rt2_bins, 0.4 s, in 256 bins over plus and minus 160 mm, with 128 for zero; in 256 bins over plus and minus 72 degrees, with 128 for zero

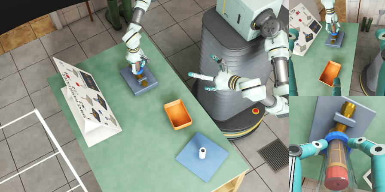R 615 -120 122, 0 0 -100, 99 -15 0, 44, tips 0 -28 145, 27 14 146, -28 12 145. L 456 253 378, 29 -88 -39, -83 -43 36, 142, tips 0 82 147, 71 -41 147, -71 -41 147. Camera 1020 938 1603, -20 -50 -84, -87 49 -9

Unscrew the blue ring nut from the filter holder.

0 129 128 135 128 128 122 182 128 121 130 137 133 130 120 133 130 128 128 128 128 128 128 0 128 128 128 128 128 128 128 128 128
